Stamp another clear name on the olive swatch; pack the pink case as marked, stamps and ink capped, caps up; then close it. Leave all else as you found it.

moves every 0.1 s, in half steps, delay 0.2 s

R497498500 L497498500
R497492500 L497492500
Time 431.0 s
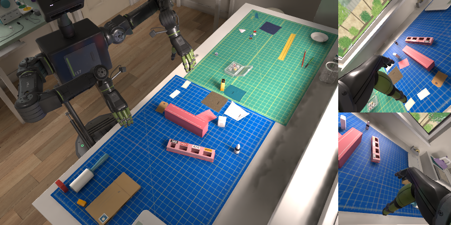C551 R438730438500600500562500422096t515488623i521606624m504606625r487607622l472604602e364678407 L505710500500600501437499578096t515512623i521394624m504394625r487393622l472396602e482675593

R497480500e501482501 L497478500e500484500
R497464500e501466501 L497462500e500468500
R497450500e501456501 L497450500e500456500
R497450500e501454501 L497450500e500454500
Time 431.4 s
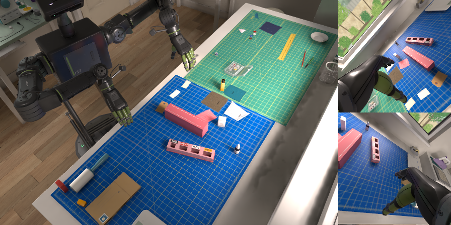C551 R438727438500600500562500422096t515488623i521606624m504606625r487607622l472604602e364676407 L505707500500600501437499578096t515512623i521394624m504394625r487393622l472396602e482673593

R497450500e501454501 L497448500e500454500
R497454500e501456501 L497454500e500458500
R497458500e501458501 L497456500e500460500
R497462500e501462501 L497460500e501464501
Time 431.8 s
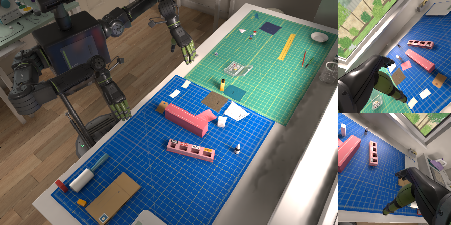C551 R438716438500600500562500422096t515488623i521606624m504606625r487607622l472604602e364666407 L505696500500600501437499578096t515512623i521394624m504394625r487393622l472396602e482663593

R496474502e503470500 L497474500e504474501
hold
hold
L496498502
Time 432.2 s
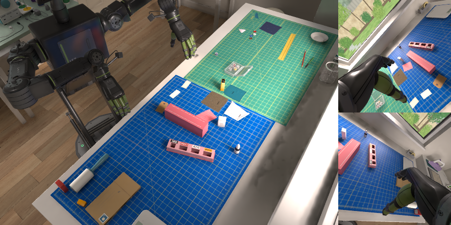C551 R438710438500600500562500422096t515488623i521606624m504606625r487607622l472604602e364658407 L505690500500600501437499578096t515512623i521394624m504394625r487393622l472396602e482655593

hold
hold
B500501500
B502506500
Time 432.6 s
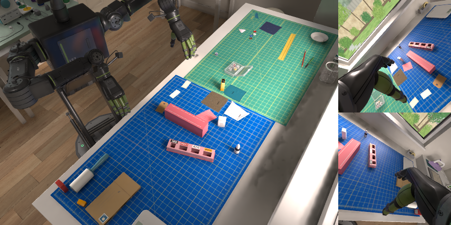C551 R438710438500600500562500422096t515488623i521606624m504606625r487607622l472604602e364658407 L505690500500600501437499578096t515512623i521394624m504394625r487393622l472396602e482655593

B505513500
B507522500
R506498503 B509530501
B512537501
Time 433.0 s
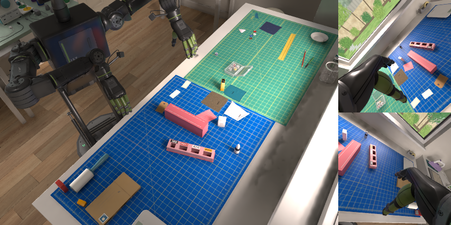C551 R442710439501600500562500422096t515488623i521606624m504606625r487607622l472604602e369658409 L509690501500600501437499578096t515512623i521394624m504394625r487393622l472396602e487655595

B514543501
B515547501
B517552501
B518556501
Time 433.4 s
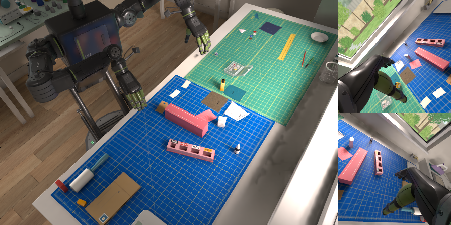C551 R458710446500600500563500422096t515488623i521606624m504606625r487607622l472604602e382658414 L525690508500600501437499577096t515512623i521394624m504394625r487393622l472396602e500655600

B519558501
B519558501
B519559501
B519558501
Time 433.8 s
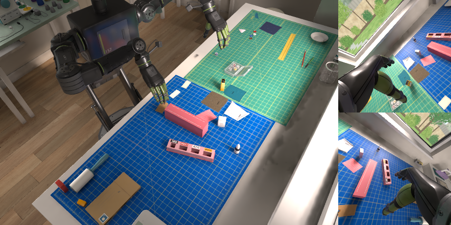C551 R483710455500600500563500422096t515488623i521606624m504606625r487607622l472604602e405658423 L549690517500600501437499577096t515512623i521394624m504394625r487393622l472396602e522655609

B518555501
B517552501
B515549501
B514543501
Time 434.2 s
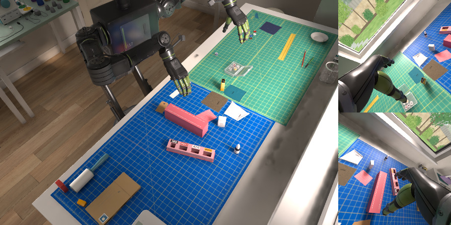C551 R510710466500600500563500422096t515488623i521606624m504606625r487607622l472604602e435658434 L576690528499600501436499577096t515512623i521394624m504394625r487393622l472396602e552655621

B512536501
B510530501
B507522500
B505515500
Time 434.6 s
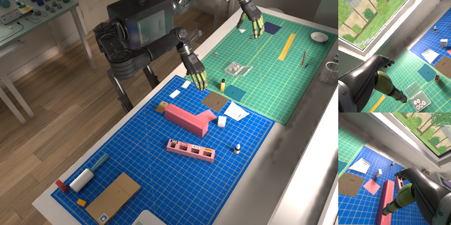C551 R525710472500600500563500423096t515488623i521606624m504606625r487607622l472604602e449658439 L591690534499600501436499577096t515512623i521394624m504394625r487393622l472396602e565655627

hold
hold
hold
hold
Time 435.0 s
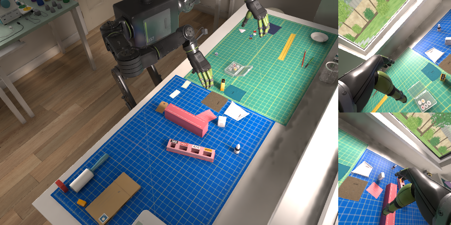C551 R530710474500600500563500423096t515488623i521606624m504606625r487607622l472604602e455658442 L596690536499600501436499577096t515512623i521394624m504394625r487393622l472396602e572655630

hold
hold
hold
hold
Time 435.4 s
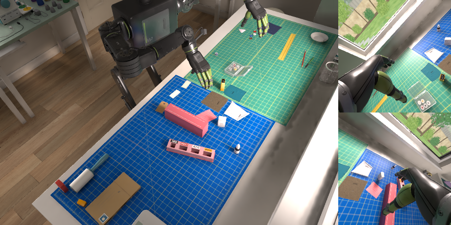C551 R529710474500600500563500423096t515488623i521606624m504606625r487607622l472604602e456658442 L595690536500600501436499577096t515512623i521394624m504394625r487393622l472396602e572655629

hold
hold
L497498500
Li501500500m501500500r500516501l500505502
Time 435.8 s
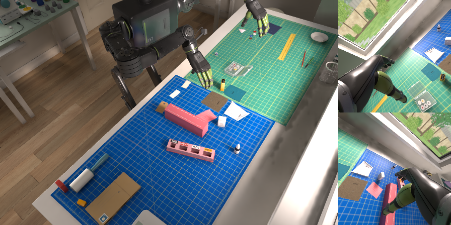C551 R529710474500600500563500423096t515488623i521606624m504606625r487607622l472604602e456658442 L596690536500600501436499577096t515512623i521394624m504394625r487393622l472396602e572655630

Li502500500r500543492l502529507
Li502500500m502500500r502562465l506558491
Lr503547448l507558463
Ll505532455
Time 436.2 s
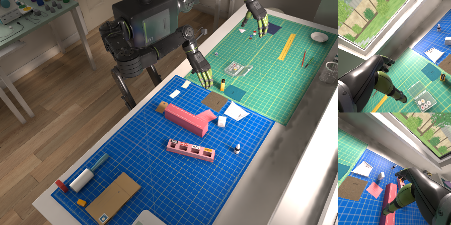C551 R530710474500600500563500423096t515488623i521606624m504606625r487607622l472604602e456658442 L596690536500600501436499577096t515512623i523395624m505394625r487426618l473415608e572655630

Ll501507470
Ll500499487
Lr500499496
hold
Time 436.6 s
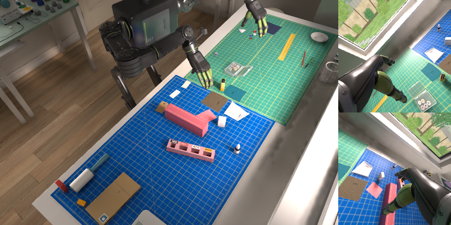C551 R530710474500600500563500423096t515488623i521606624m504606625r487607622l472604602e456658442 L596690536500600501436499577096t515512623i523394624m506394625r490460570l479461563e572655630

Ri501500500m501500500r500484501l500495502 Lr500500498
Ri502500500r500456492l502471507 Lr500500499
Ri502500500m502500500r502438465l506442491
Rr503453448l507442463
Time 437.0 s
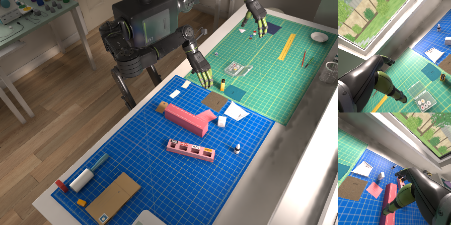C551 R530710474500600500563500423096t515488623i522605624m505606625r487586622l472594606e456658442 L596690536500600501436499577096t515512623i523394624m506394625r490460567l479461560e572655630

Rr502479458l505468455
Rr501497481l501493468
Rl500500490
Rr500500498l501500498
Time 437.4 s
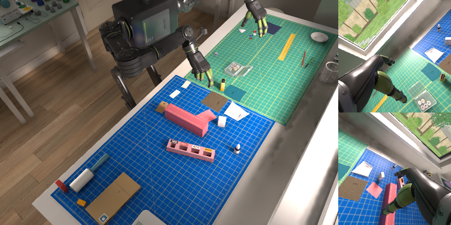C551 R530710474500600500563500423096t515488623i523606624m506606625r490539571l479538568e456658442 L596690536500600501436499577096t515512623i523394624m506394625r490460567l479461560e572655630

Rr500500498l501500498 L499500501499498504500
Rr500500498 L506506503495492514500
Rr500500498 L513518504487484529500
L521534503482476546500
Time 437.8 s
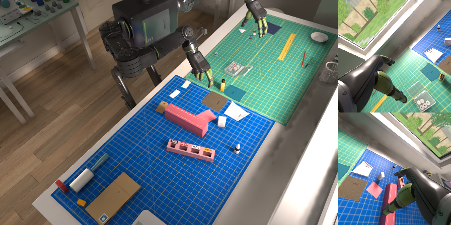C551 R530710474500600500563500423096t515488623i523606624m506606625r490539568l479538561e456658442 L596690536497600500435498576096t515512623i523394624m506394625r490460567l479461560e572656630

Rr500501499l500501499 L527548503478468562500
Rr500501499 L528560499474464575500
L524570492472462583500e507598490
L521574486472462586500e504610481
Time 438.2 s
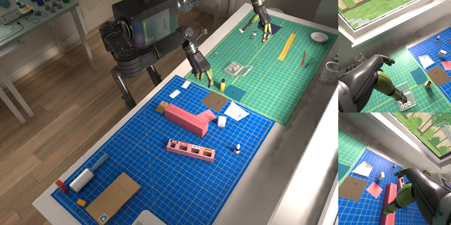C551 R530710474500600500563500423096t515488623i523606624m506606625r490540567l479539560e456658442 L600699536462591482425481563096t515512623i523394624m506394625r490460567l479461560e574667630

L515578478473466587500
R497498500 L510578474478470583500
L505572472482474576500
L499562472485480566500e492570465
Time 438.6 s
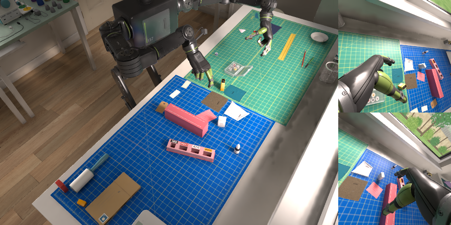C551 R530710474500600500563500423096t515488623i523606624m506606625r490540566l479539560e456658442 L603714531425545452434445551096t515512623i523394624m506394625r490460567l479461560e574689626

L498548476489484550500e493550472
L497532483493490531500e494534480
L497516492496496516500e497518489
L497502497499498504500
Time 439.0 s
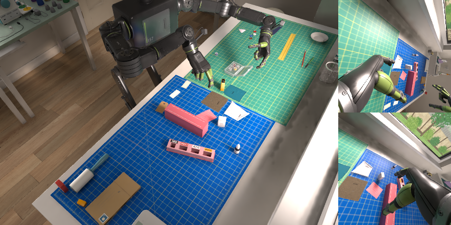C551 R530710474500600500563500423096t515488623i523606624m506606625r490540566l479539560e456658442 L604725525422504438457425550096t515512623i523394624m506394625r490460567l479461560e573705619

hold
hold
hold
hold
L496496502
